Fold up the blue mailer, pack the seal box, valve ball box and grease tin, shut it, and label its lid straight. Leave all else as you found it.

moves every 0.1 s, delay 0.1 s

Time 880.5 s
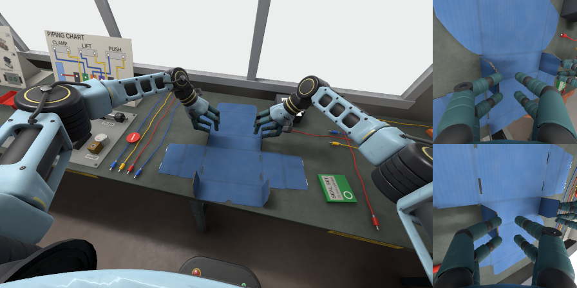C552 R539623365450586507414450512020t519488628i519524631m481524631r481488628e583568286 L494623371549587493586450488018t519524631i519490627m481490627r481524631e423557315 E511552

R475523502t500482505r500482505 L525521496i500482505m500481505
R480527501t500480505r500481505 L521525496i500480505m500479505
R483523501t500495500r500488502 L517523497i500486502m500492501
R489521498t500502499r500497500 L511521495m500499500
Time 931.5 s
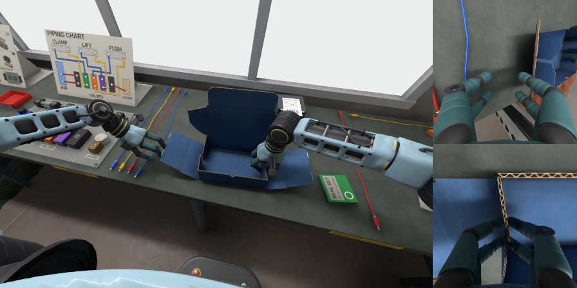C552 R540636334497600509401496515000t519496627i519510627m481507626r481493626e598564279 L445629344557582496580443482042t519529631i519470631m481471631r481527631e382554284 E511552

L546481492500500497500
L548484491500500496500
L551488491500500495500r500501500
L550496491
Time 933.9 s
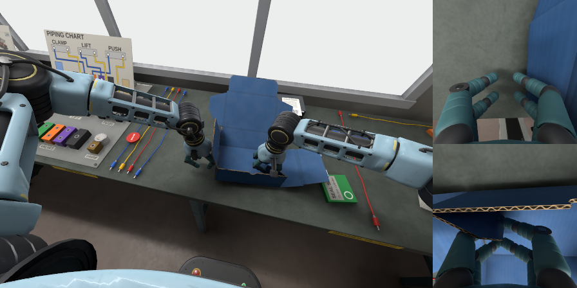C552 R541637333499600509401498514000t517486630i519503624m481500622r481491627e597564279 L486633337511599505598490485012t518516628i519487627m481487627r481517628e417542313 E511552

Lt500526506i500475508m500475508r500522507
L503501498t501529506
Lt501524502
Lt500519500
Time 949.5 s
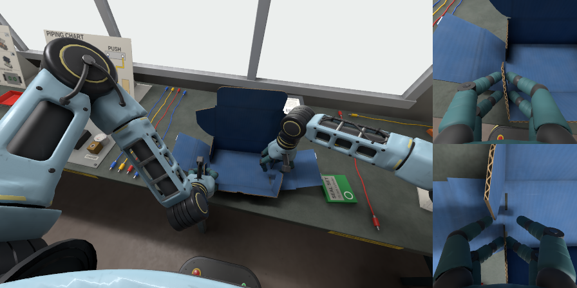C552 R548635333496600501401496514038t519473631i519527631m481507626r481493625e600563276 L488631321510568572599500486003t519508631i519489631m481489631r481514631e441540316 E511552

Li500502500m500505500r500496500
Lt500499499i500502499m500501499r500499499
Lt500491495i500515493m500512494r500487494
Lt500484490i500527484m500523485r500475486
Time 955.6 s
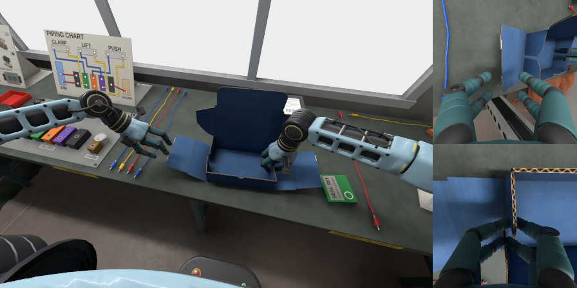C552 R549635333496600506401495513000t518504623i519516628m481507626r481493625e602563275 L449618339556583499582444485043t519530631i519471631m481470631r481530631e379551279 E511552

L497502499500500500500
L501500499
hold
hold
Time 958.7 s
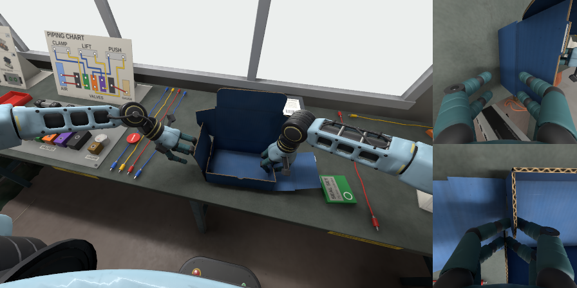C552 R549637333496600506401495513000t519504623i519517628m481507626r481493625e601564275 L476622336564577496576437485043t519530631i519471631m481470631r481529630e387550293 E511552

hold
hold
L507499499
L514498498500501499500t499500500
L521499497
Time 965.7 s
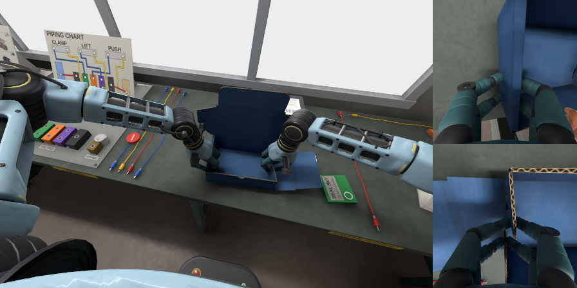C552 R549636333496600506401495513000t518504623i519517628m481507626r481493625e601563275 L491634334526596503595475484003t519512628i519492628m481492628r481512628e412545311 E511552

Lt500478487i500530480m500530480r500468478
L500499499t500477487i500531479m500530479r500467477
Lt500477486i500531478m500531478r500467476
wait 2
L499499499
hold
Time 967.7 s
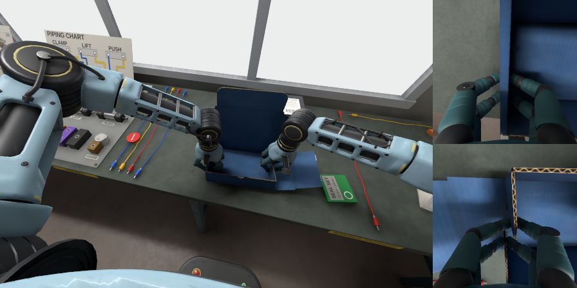C552 R549636333496600506401495513000t518504623i519517628m481507626r481493625e601563275 L491635334498600508599503485004t518510628i519490629m481490629r481510627e429540316 E511552

Lt500494498i500513494m500512494r500490496
hold
hold
Rt500500501i500489496m500493496r500507496
Rt500500499i500499500m500499500r500501500
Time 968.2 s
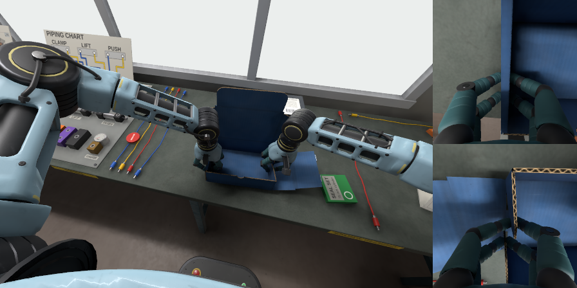C552 R549636333496600506401495513000t518504623i519517628m481507626r481493625e601563275 L491635334500600507599501485004t518511628i519490629m481490629r481510628e427540315 E511552

Rt500498500i500502500m500502500r500498500
Rt500498499i500505500m500504500r500496500
Rt500483503i500512501m500513502r500487502
Rt500470506i500518502m500522504r500478505
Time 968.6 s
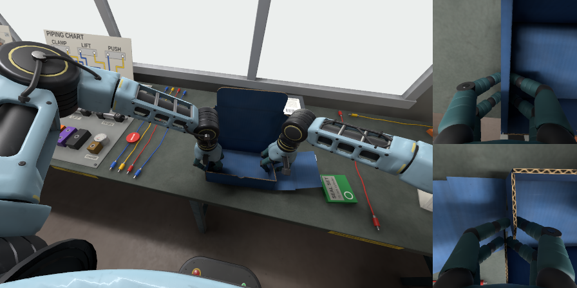C552 R549636333496600505401496514004t518500624i519520629m481510626r481490625e601563275 L491635334500600507599501485004t518511628i519490629m481490629r481510628e427540315 E511552

Rt500475506i500512502m500516504r500483505
Rt500485503i500504501m500510503
Ri500497500 Li500512495m500511495
Rt500497501m500502501r500498501
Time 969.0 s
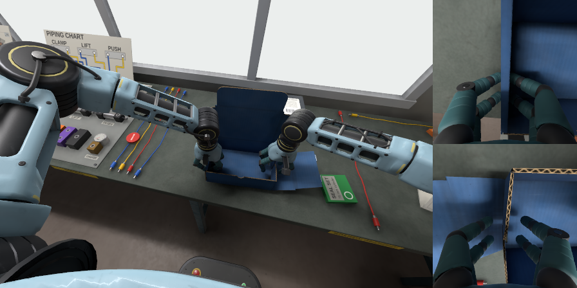C552 R549636333496600505401496514044t518473630i519533631m481528630r481472630e601563275 L491635334500600507599501485004t518511628i519490629m481490629r481510628e427540315 E511552

R500499499
Rm500501500
R500489499i500500501m500501500 Li500512494
R500473500
R501461500
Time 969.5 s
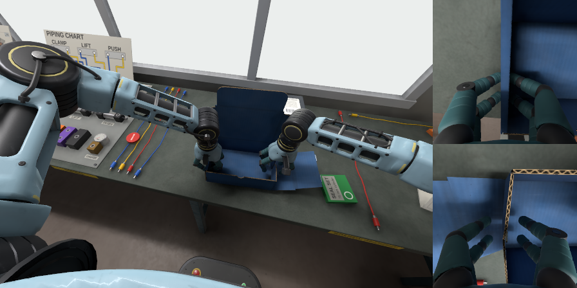C552 R549635333496600505401496514043t518470631i519530631m481529631r481470631e601563275 L491635334500600507599501485004t518511628i519490629m481490629r481510628e427540315 E511552

R503458499500500502500e507480497
R507465499500500506500e511487491
R514478498500500512500e517495483
R521488498500500516500 L496502501
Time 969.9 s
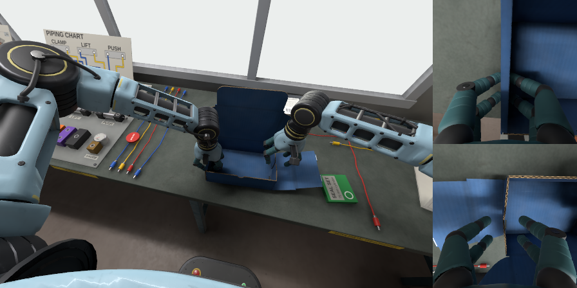C552 R550621333493600506401493514044t518470631i519530631m481530631r481470631e605557273 L491634334500600507599501485004t518511628i519490629m481490629r481510628e427540315 E511552

R524495498500500519500 L487502504
R525496499501500520500 L479502508
R524497499501500520500 L474502509
R526500498501500519500 L474502510e479507495
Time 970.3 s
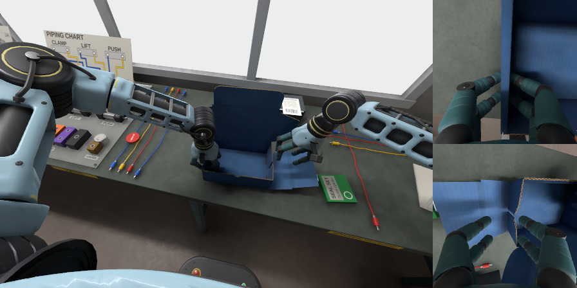C552 R557618333471596507405471513044t518470631i519530631m481530631r481470631e612559264 L487635336500600507599501485004t518511628i519490629m481490629r481510628e424540315 E511552

R528505497501500518500 L474502510e477510494
R533514496501500516500 L474502510e480508494
R539524495501500514500 L473502510
R534525495501500510500 L478502508
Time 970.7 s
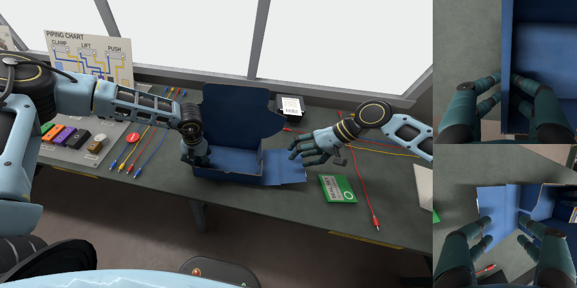C552 R565618332452588508413452513044t518470631i519530631m481530631r481470631e617562255 L480635339500600507599501485004t518511628i519490629m481490629r481510628e416542312 E511552

R520516496 L486502504
hold
hold
hold
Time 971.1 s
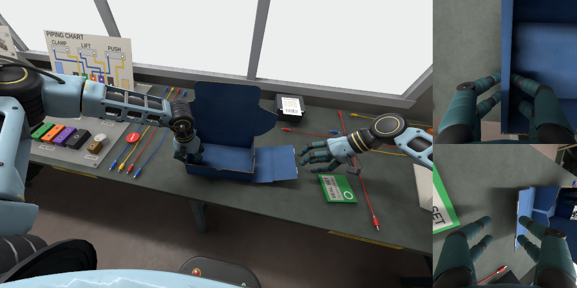C552 R576626330442581508420442512044t518470631i519530631m481530631r481470631e617565251 L474635342500600507599501485004t518511628i519490629m481490629r481510628e412543311 E511552

R499499500
R499504499500501498500
R500512499499501494500
R500520498499501491500
R500523497499500490500 Li500511495
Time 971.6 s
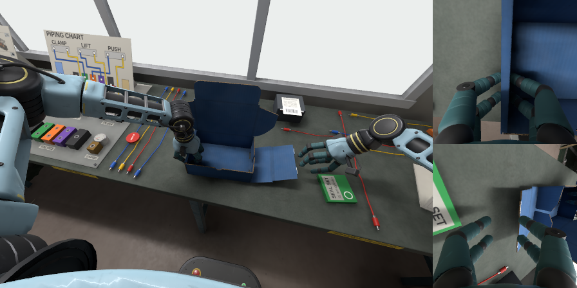C552 R576628330445583509418444513044t518470631i519530631m481530631r481470631e617565251 L474635342500600507599501485004t518511628i519490629m481490629r481510628e412542311 E511552

R495519498499500492500
R487511500
R481500502500500500500
R479491503501500505500e498498505
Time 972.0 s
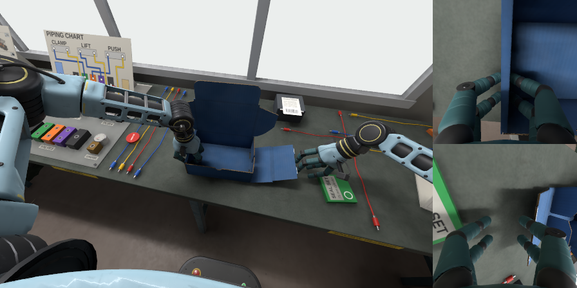C552 R575635330453588507413452514043t518470631i519530631m481530631r481470631e616567253 L473635342500600507599501485004t518511628i519490629m481490629r481510628e412542311 E511552

R477486503501500507500
R474485503501500507500i500507501 Li500514494m500513495
R473483503501500505500i500505501
R471481504501500505500i500504500 Li500513494
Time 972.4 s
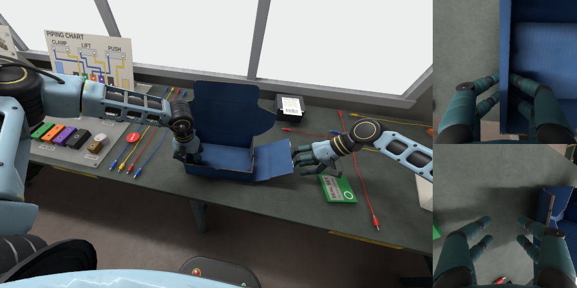C552 R569632331448585508416447513041t518470631i519528631m481529631r481470631e616566255 L473635342500600507599502485004t518510628i519489629m481488629r481509627e412542311 E511552

R466481505501500504500
R461481506501500504500
R455484506501500505500
R450487506501500507500i500499500e488502518
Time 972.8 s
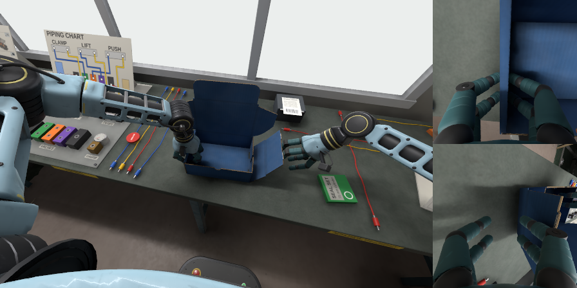C552 R555624333443581509420442513045t518470631i519532631m481529631r481470631e614566258 L473635342499600507599502485004t518510628i519489629m481489629r481509627e412542311 E511552

R449493506501500506500
R452499507
R458505506
R465509505
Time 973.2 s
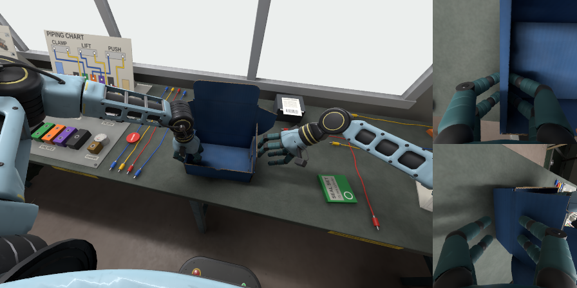C552 R538621336437577510424437512043t518470631i519530631m481529631r481470631e610568265 L473635342499600507599502485004t518510628i519489629m481489629r481509627e412543311 E511552

R473511503500500497500
R483510501499500491500m500503501
R491508500498500486500i500501500
R495506500498500483500m500502501e485484520
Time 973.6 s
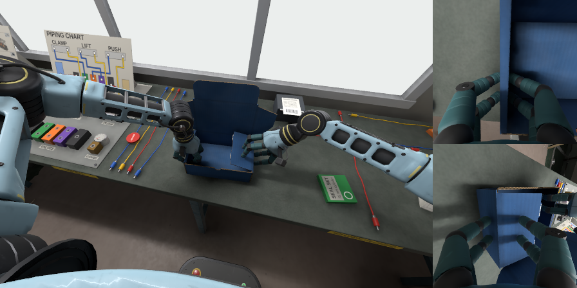C552 R527625337440580509421440512044t518470631i519530631m481529631r481470631e604569271 L473635342499600507599502485004t518510628i519489629m481489629r481509627e412543311 E511552

R496507500498500482500e484485519
R497508500498501483500
R497508500498501484500
R497508500497500484500
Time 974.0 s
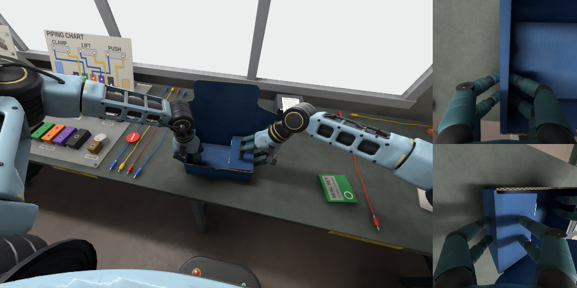C552 R526627338458590507411457514044t518470631i519530631m481530631r481470631e599564277 L473635342499600507599502485004t518510628i519489629m481489629r481509627e412542311 E511552

R497509500497500484500
R497510500498500483500i500500501
R497511500498500483500
R497511500498500483500i500499501
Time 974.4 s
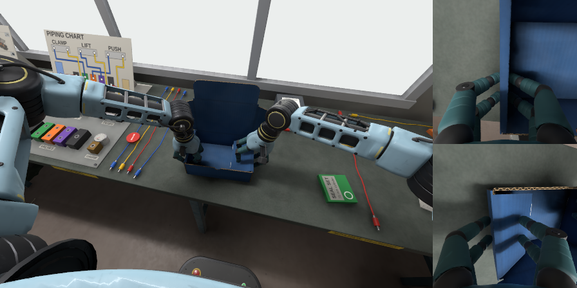C552 R526630338474596504405473515044t518470631i519530631m481531631r481470631e592562283 L473635342500600507599502485004t518510628i519489629m481489629r481509627e412542311 E511552

R498509500498500486500t500500499i500499500m500499500
hold
Ri500499500
Ri500499500
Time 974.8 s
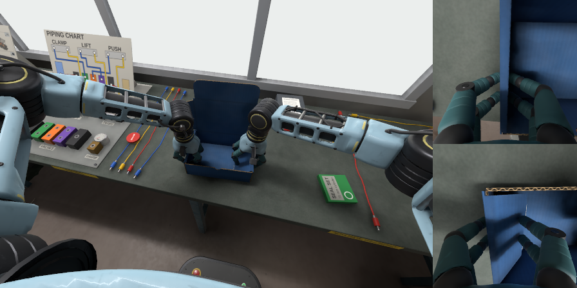C552 R525633338493600502402493516045t518469631i519530631m481531631r481469631e584560287 L474635342500600507599501485004t518510628i519489629m481489629r481510627e413542311 E511552

Rt501502500
hold
R501502499500500499500t500505500i500490498m500490498r500510498
R502502499499500497500
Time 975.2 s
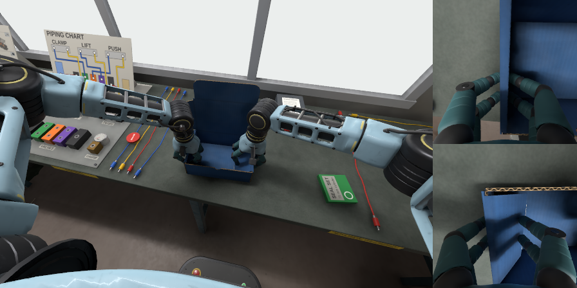C552 R525633338493600502401493516044t519470631i519530631m481530631r481469631e584560287 L473635342500600507599501485004t518510628i519489629m481489629r481510627e412542311 E511552

R503502499499500496500t499505499i500490498m500490498r500510498
R503501499t500505499i500492498r500510498
R504500499t500506499m500494499r500510498
R505500499i500493498m500493498r500511497
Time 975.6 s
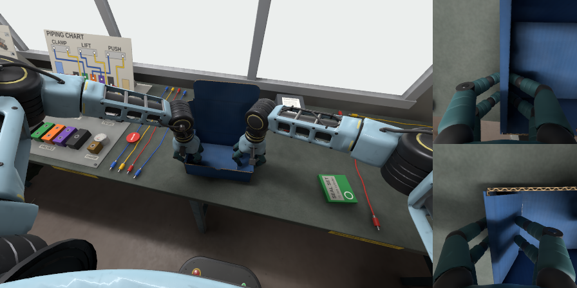C552 R526634338497600501401497516034t518473630i519523630m481524630r481474630e583560288 L473635342500600507599501485004t518510628i519489629m481489629r481510627e412542311 E511552

R505500499t500509498i500488497m500489497r500514496
R505500498t500509498i500487497m500487497r500514497
R504499498t500509498i500487496m500487496r500514496
R503499499t500508498i500488497m500488497r500515496
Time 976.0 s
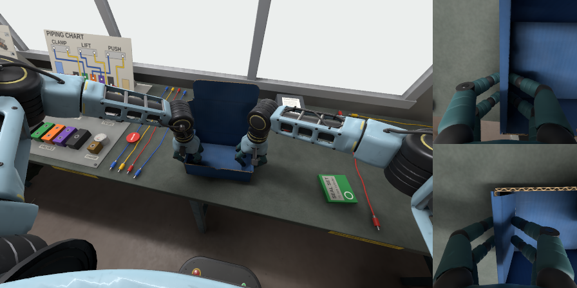C552 R527634337497600501401497516019t519481629i519516629m481516629r481482629e584560287 L473635342500600507599501485004t518510628i519489629m481489629r481510627e412542311 E511552

R503499499500500502500t500508498i500487496m500488496r500515495
R504499499501500504500t500508498i500485495m500486495r500515495
R504499498501500508500t500508497i500484494m500485494r500516494e513499494
R504500499502500511500t500509497i500483493m500483493r500517493e517501491
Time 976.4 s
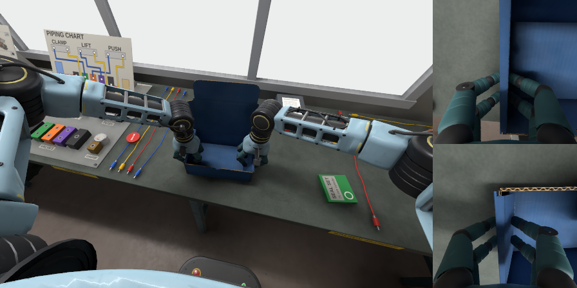C552 R528634337494600501401494516017t519483629i519516629m481516629r481484629e586560286 L474635342500600507599501485004t518510628i519489629m481489629r481510628e413542311 E511552

R504500499502500512500i500481492m500482493r500518493e517505490 Li500512495m500512495r500490495
R503500499502500512500t500509497i500480491m500480492
R502500499501500510500t500509496i500478490m500479490r500518492
Rt500510496i500477489m500477489r500519491
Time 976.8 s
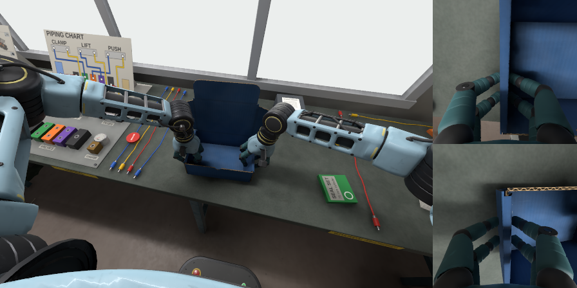C552 R529634337480598504403480516015t519485628i519516630m481516630r481485629e592561283 L474635342500600507599501485004t518510628i519489629m481489629r481510627e412542311 E511552

Rt500510496i500477488m500477488r500520491
R500499499t500510496r500520491
Rt500511496m500481490r500521490
Rt500514495i500480490m500480490r500524489
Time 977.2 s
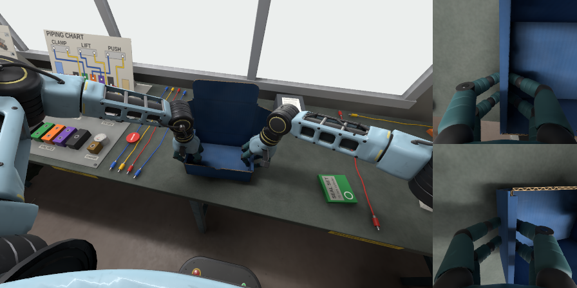C552 R529634337477597504404477516005t519488627i519509627m481509627r481488628e593562281 L473635342500600507599501485004t518510628i519489629m481489629r481510627e412542311 E511552

Ri500478489m500479489r500525488
Rt500515494i500477487m500477487r500525487
R498500499500499497500t500515493i500475485m500475485r500526485
R497501499499499490500t500513494i500477486m500477487r500524487
R496503500498500485500t500511495i500480489m500481489r500521489
R496504500498500483500t500509496i500483491m500484492r500518491
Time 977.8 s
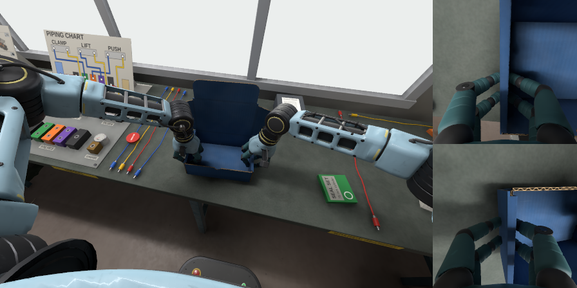C552 R529634337481598503403481516004t519489628i519509628m481509628r481489628e592562282 L473635342499600507599502485004t518510628i519489629m481489629r481510627e412542311 E511552

R497505500498500485500t500508497i500486493m500486493r500517492
R497507500498500488500t500508497i500488494m500488495r500515493
R498508499498500492500t500508497i500489495m500490495
Rt500508497i500491496m500491496r500514494
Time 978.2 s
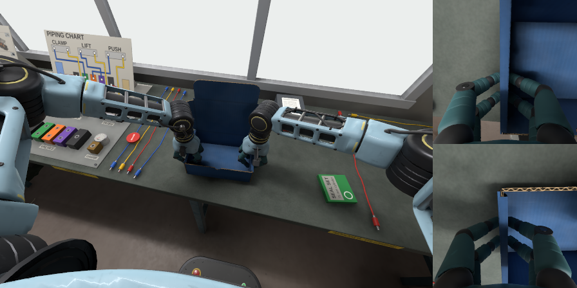C552 R529635338500600501401500516004t519488628i519508628m481508628r481488629e584560288 L473635342500600507599501485004t518510628i519489629m481489629r481510627e413543311 E511552

R499506499t500507497i500489495m500489495
R499503499500499501500t500507498i500490496m500490496
R499502499
hold
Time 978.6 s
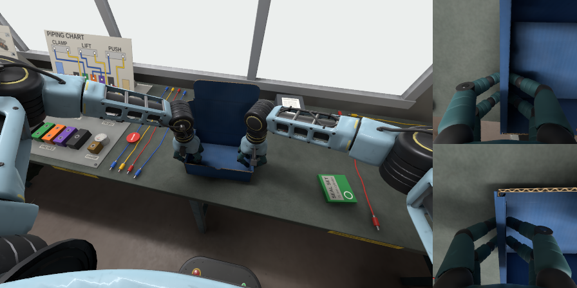C552 R529635338503600500401503516004t519487628i519507627m481508627r481488629e582560288 L473635342500600507599501485004t518510628i519489629m481489629r481510627e413543311 E511552

hold
Rt500505498i500493497m500493497r500511496 Lt500496498i500509496m500509496r500492496
R499502499t500502499i500498499m500498499r500504499 Lt500499499i500503499m500503499r500497499
Rt500499500i500501500m500501500r500499500 L500501499t500501500i500499500m500499500r500501500
Rt500497500i500503500m500503500r500497500 Lt500503500i500497500m500497500r500503500
R500502499t500495500i500505500m500505500r500496500 Lt500505500i500495500m500495500r500505500
Rt500481501i500523502m500522502r500482500 Lt500520502i500480501m500480501r500521502
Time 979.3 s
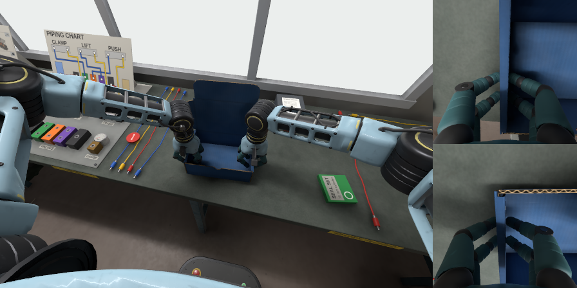C552 R529635337502600500401502516008t519485629i519509628m481509628r481485630e582560288 L473635342500600507599501485008t518512628i519487629m481487629r481511628e412543311 E511552

Rt500469501i500534503m500533503r500469500 Lt500531503i500469501m500469501r500533503
Rt500463502i500542503m500542503r500462501 Lt500533503i500466502m500467502r500534503
Rt500468501i500536502m500536502r500467501 Lt500522501m500477500r500524501
Ri500527500m500528500r500476500 Li500487500m500487500
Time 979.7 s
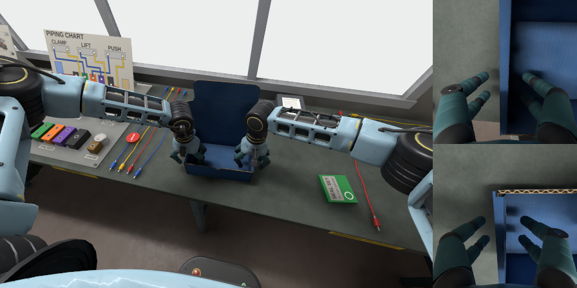C552 R529635337502600500401502515068t519455631i519539632m481538631r481459631e582560287 L473635341500600507599501485063t518541631i519461631m481461631r481539631e412543310 E511552

Rt500490499r500486499
Lt500502500
hold
Rr500499500 Lr500501500
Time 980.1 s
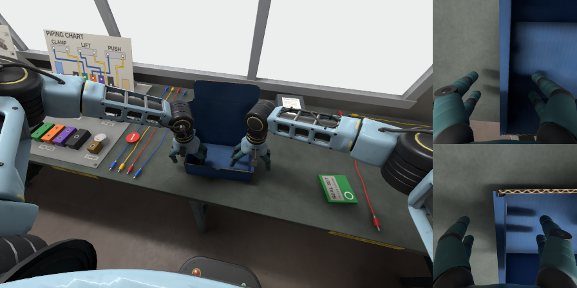C552 R529635337502600500401502515112t519435631i519565632m481565632r481435631e582560287 L473635341500600507599501485086t518551631i519449631m481449631r481551631e412543310 E511552

R500496499 L500496499
R500482499 L500480499
R501465499e504483500 L500462499
R502456498e506477499 L498452497
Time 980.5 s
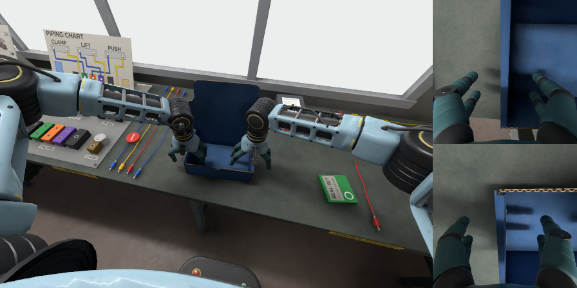C552 R529631337502600500401502515112t519434631i519566631m481566631r481434631e583559287 L473631341500600507599501485087t518552631i519448631m481448631r481551631e412542310 E511552

R506456496 L494451492499501500500
R518467493 L483460482
R533479489500499500500 L471469471497502500500
R546491485 L463476462496503501500
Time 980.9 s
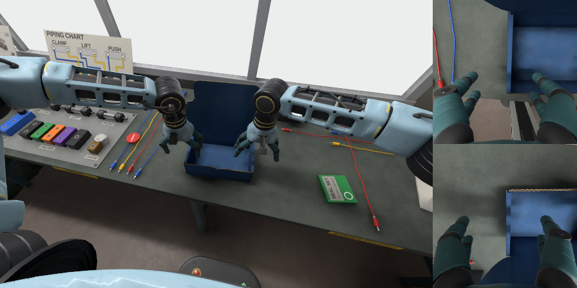C552 R533618336502600500401502515112t519434631i519566631m481566631r481434631e587552286 L469615338500600507599501484087t518552631i519448631m481448631r481552631e405535305 E511552

R553497482500498500500 L459478457495503501500
R556500481e539498469 L457479456495503501500e455519456
R557501481499498500500e537498466 L459481459495503501500
R557502481e533499466 L471488472
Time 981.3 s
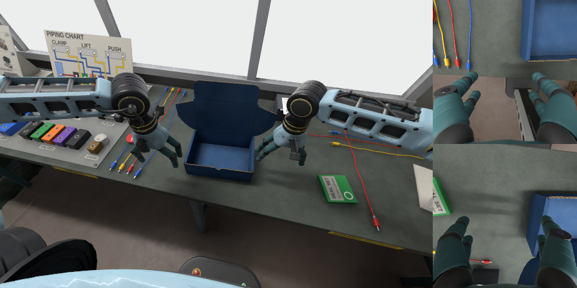C552 R549616331502600501401502513112t519434631i519566631m481566631r481434631e601550276 L456608325501600503598500481088t518552631i519448631m481448631r481552631e388538291 E511552

R558502481499498500500e530500464 L486495486498501501500
R558502482 L497499495
R558502482499498500500
R557501481499498500500
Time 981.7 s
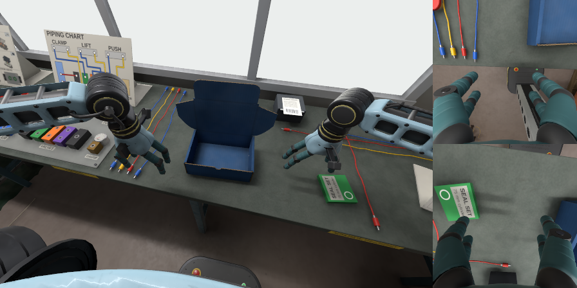C552 R570616324501600501401501511112t519434631i519566631m481566631r481434631e614550263 L449605318501600500598499479088t518552631i519448631m481448631r481552631e381543282 E511552

R557501481500498500500
R556500481
R553501482500499500500
R536500487
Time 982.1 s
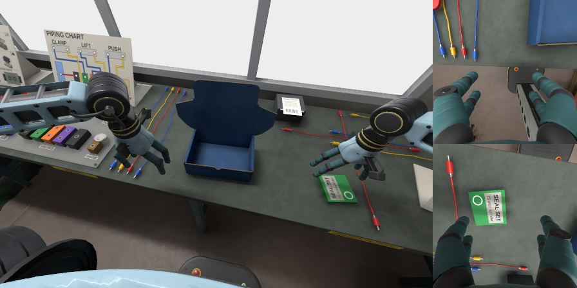C552 R593617317500600501400500509112t519434631i519566632m481566631r481434631e621551248 L449604318500600500598500479088t518552631i519448631m481448631r481552631e381542283 E511552

R517500494
hold
hold
hold
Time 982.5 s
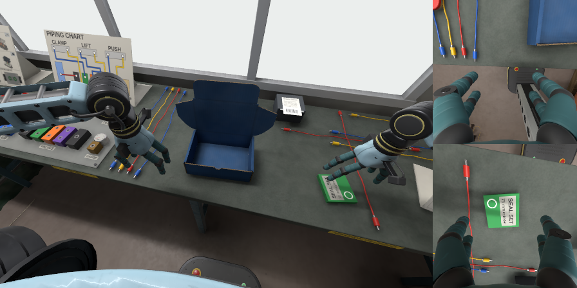C552 R599617315500600500400500508112t519434631i519566632m481566631r481434631e622551242 L449604318500600500598500479088t518552631i519448631m481448631r481552631e381542283 E511552

hold
L500499499
R500500498
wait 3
R502518499500498500500
